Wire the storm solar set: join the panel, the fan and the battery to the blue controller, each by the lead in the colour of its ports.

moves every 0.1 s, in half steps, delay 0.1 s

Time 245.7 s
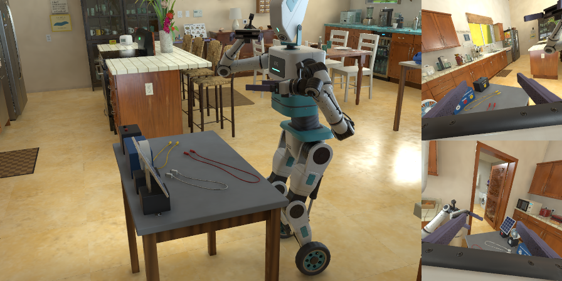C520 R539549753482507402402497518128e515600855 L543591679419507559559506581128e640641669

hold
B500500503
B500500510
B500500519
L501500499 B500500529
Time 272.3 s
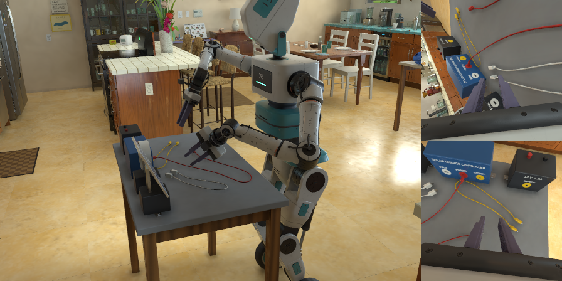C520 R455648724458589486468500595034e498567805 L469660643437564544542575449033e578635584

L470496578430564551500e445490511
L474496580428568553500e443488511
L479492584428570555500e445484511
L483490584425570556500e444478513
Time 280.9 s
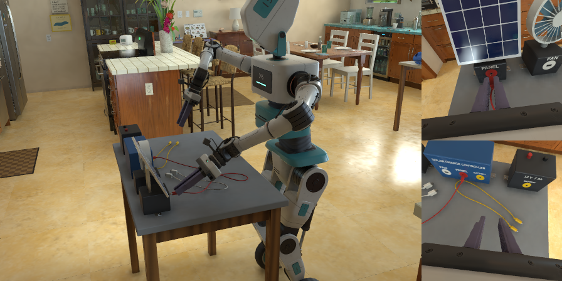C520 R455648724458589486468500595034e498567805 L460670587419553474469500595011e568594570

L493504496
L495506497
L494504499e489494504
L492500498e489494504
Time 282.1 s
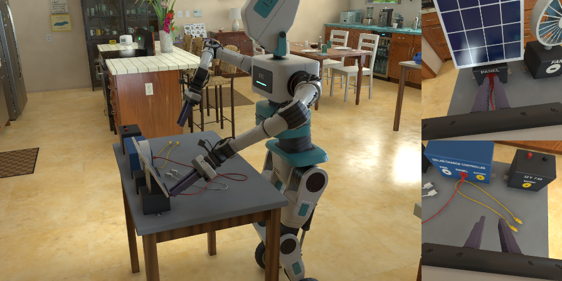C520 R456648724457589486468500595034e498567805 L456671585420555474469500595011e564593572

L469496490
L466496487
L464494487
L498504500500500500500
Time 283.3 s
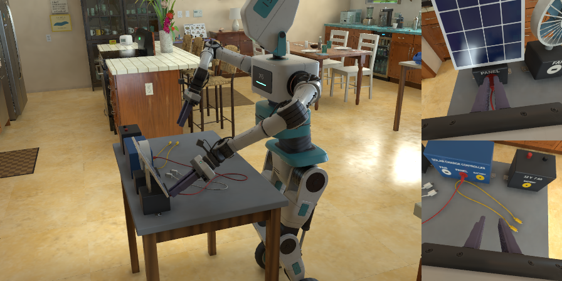C520 R455648724458589486468500595034e498567805 L456671585421555474469500595011e564593572

hold
L506502501
L505502503
hold
L500500500500500500500
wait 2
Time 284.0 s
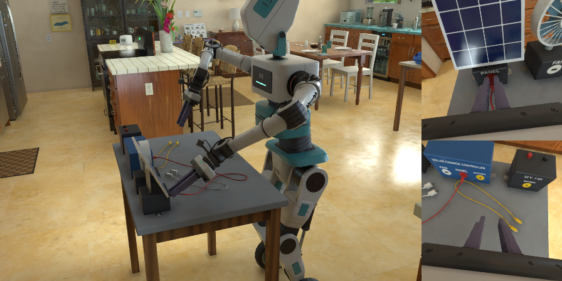C520 R455648724458589486468500595034e498567805 L456671585420555474469500595011e564593572

hold
L502500500500500500522
hold
hold
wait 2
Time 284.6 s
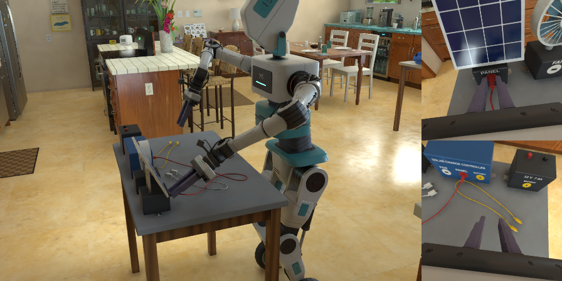C520 R455648724458589486468500595034e498567805 L456671585420555474469500595033e564593572

hold
R501502494500502498500 L504496501
R504506480501510494500 L513490505500500498500
R505508464502518490500 L527482508
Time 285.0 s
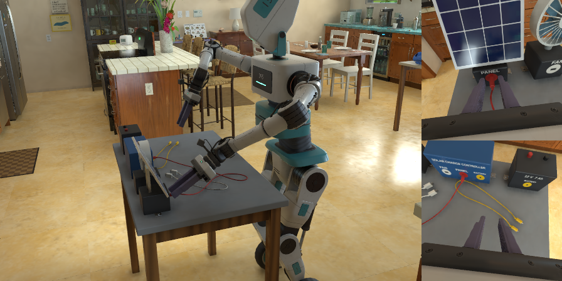C520 R456649721460591488473500596034e496566802 L458670586421555474469500595033e565593571

R509512445505524487500 L537468509
R516516430503528484500 L545456517500504500500
R521516418501530484500e459488390 L554454527500512500500
R522516413501530484500 L560454537500520498500
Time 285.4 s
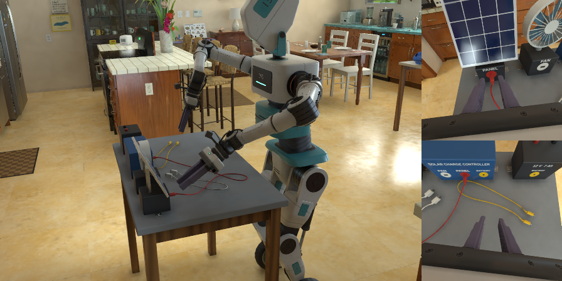C520 R458652708468595497492500600034e487563780 L467662590420555478473500596033e576589568

R523516409501530486500 L565456544500524498500
R523518409499530485500 L564460548500526498500
R521520408497528485500 L563466553500530498500
R517522407497528485500 L560470555500532498500
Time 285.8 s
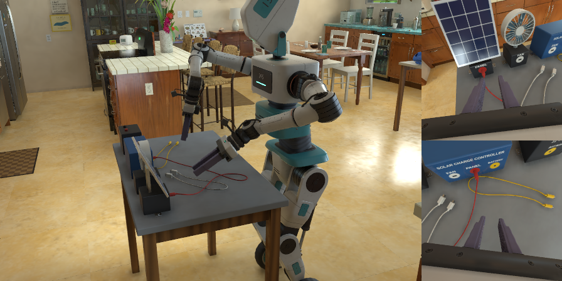C520 R464656685481598504517500598034e482567757 L483652602418557496496500600033e594586565

R513524407495528485500 L555476550500532498500e580514506
R509528406493528484500 L545482542500530498500
R504532409493528484500 L529488528500524498500
R495534413495528487500 L515492517500516500500
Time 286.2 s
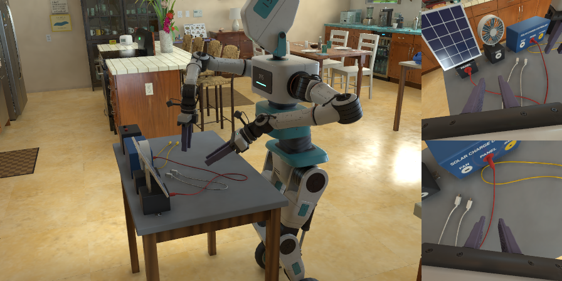C520 R466662667493600503536499593034e483576736 L491648609419558511514500599033e609589567

R486540420494526489500 L507496507
R479542431493520493500
R476536448
R478526467498502502500
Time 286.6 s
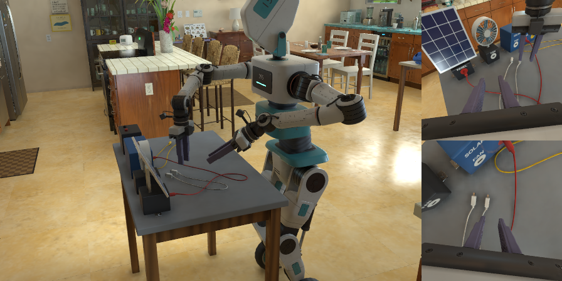C520 R462671651501600501549499587034e489587719 L492648610420558514517500599033e611589567

R484512487
hold
R496500501
hold
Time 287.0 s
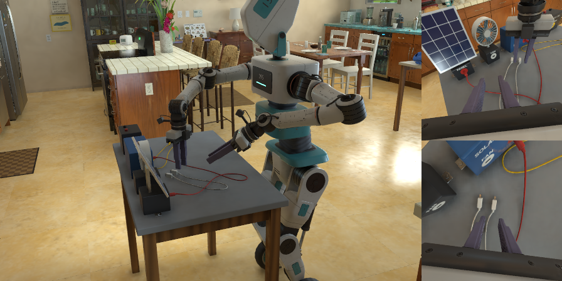C520 R461672650500600500549500587034e491589717 L492648610420558514517500599033e611589567

R493504503
R479508512
R465514522
R458518526
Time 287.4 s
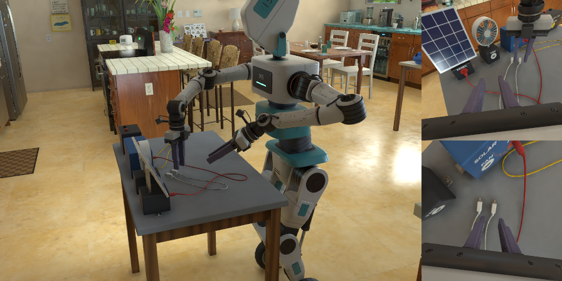C520 R457674652500600500549500587034e490591717 L492648610420558514517500599033e611589567

R456522526498498500500
R459530522
R466532518
R480526510
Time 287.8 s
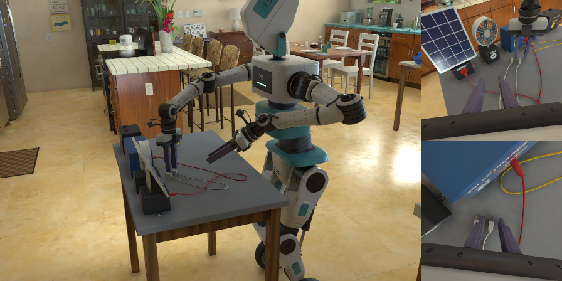C520 R447680658501600500549500587034e491596717 L492648610420558514517500599033e611589567

R491516506
hold
hold
hold
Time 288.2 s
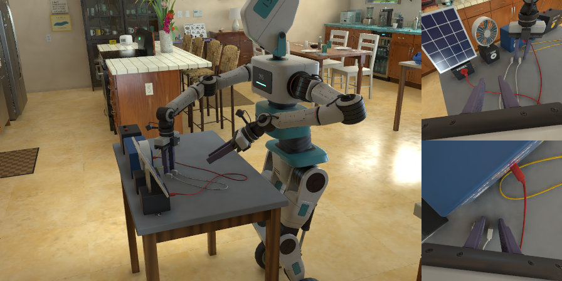C520 R447682658500600500548500587034e492598716 L492648610420558514517500599033e611589567

R498500500500500502466
hold
hold
hold
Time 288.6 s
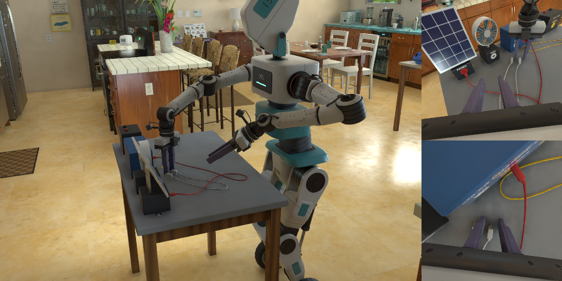C520 R447682658499600499548501587025e491598717 L492648610420558514517500599033e611589567

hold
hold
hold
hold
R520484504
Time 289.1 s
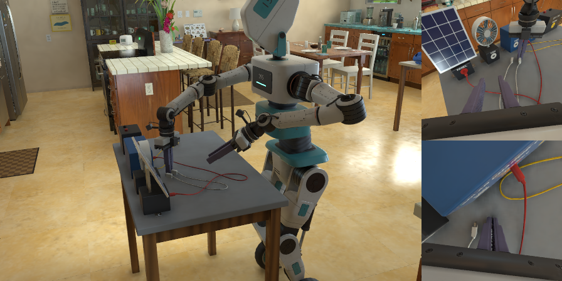C520 R447682658499600499548501587003e491598717 L492648610420558514517500599033e611589567

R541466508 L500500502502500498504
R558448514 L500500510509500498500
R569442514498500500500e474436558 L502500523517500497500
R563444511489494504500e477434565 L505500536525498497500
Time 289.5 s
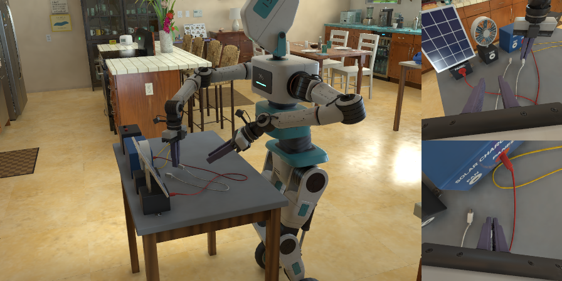C520 R458672660498600498548502587005e484585730 L492648613420558518517493598037e610589567

R556452507480486508500 L507500548531498496500
R544462503473484511500 L509500559532498494500
R535468497471484511500 L510498563532498494500
R528474493471484511500 L509500565534498495500
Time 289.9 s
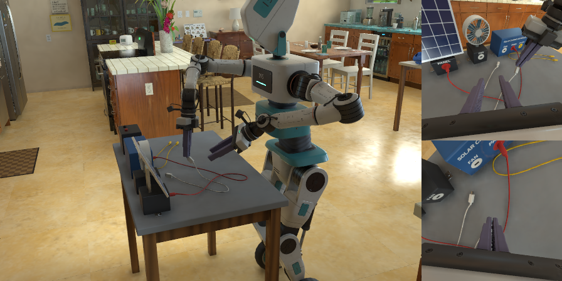C520 R468663661490597480538523590003e481576746 L494648625422555530514469594037e607588567

R522480492469484510500 L507500569534498495500
R516486491470484508500 L502502570534498495500
R512488490470484506500 L499504567533498497500
R511490488470484506500 L493508564533498497500
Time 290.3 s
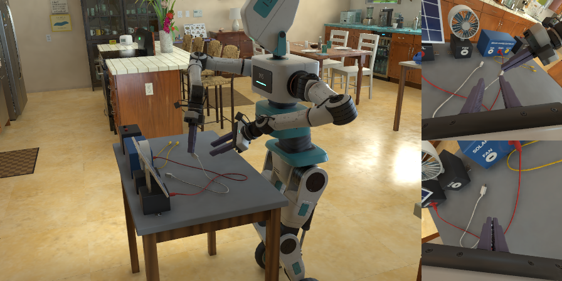C520 R472659659488588454523548585003e480576760 L495648642423547543511443582037e600590566

R508490489470484508500 L488510559534498495500
R506492491470486506500 L485510544527498495500
R507492493471486504500 L486508530519498498500
R509492496475488503500 L491504514
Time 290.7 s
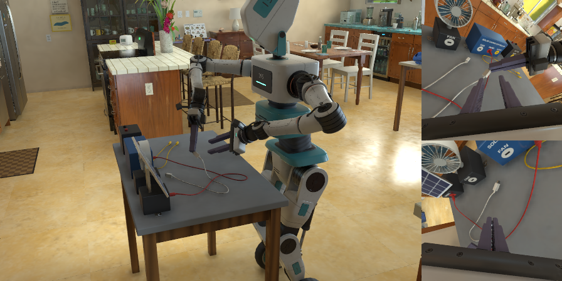C520 R474657657490575434511566574003e480583771 L492650651424541550508429570037e593597566

R506494499483490503500 L497500505504500501500
R502496500491496502500
hold
R500500500500500500500
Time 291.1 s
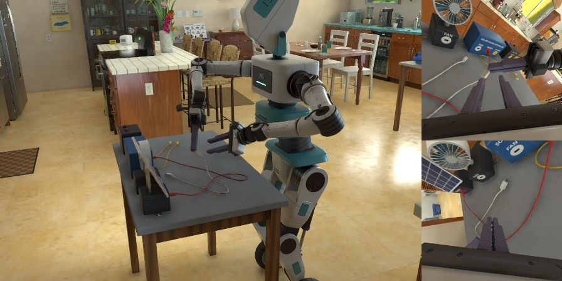C520 R475656657491571430508571570003e481585776 L491650651424540551509429569037e592598566

R500502500
Re500494500
hold
hold
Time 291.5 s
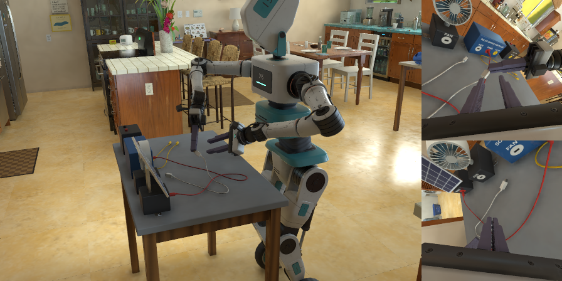C520 R475657657491571430508571570003e481585775 L491650651424540551509429570037e593598566

hold
L498502500498510508500
L494504499497520516500
L493508496498524520500
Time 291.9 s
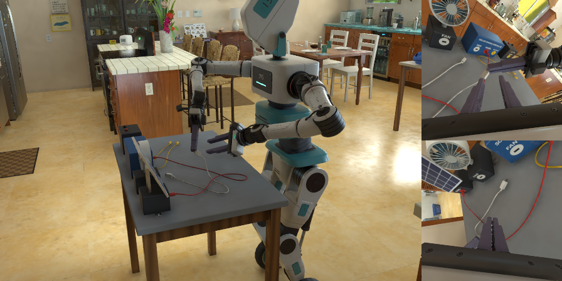C520 R475656657491571430508571570003e481585775 L490651651426535558521431569037e594600566

L493510494500526522500
L495512493502528523500
L494510491502526523500
L492510490503526523500
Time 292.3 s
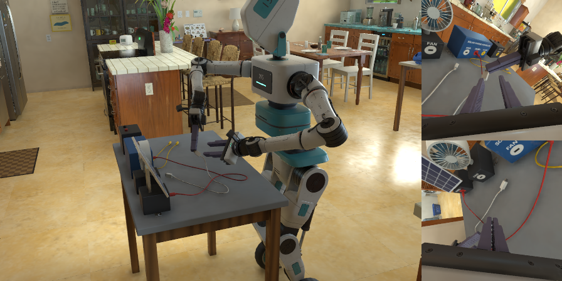C520 R475656657491571430508571570003e481585775 L489653649435523572546436562037e597611569

L491510492504526521500
L489510496506526522500
L485512501506526522500
L473518515504516513500
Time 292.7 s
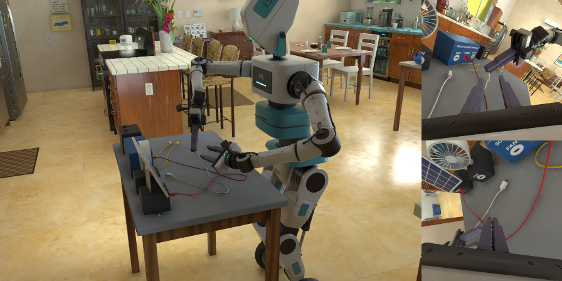C520 R475656657491571430508571570003e481585775 L486656648447510584566443548037e591621573

L462520529
L469516531
L482510521
L492502511
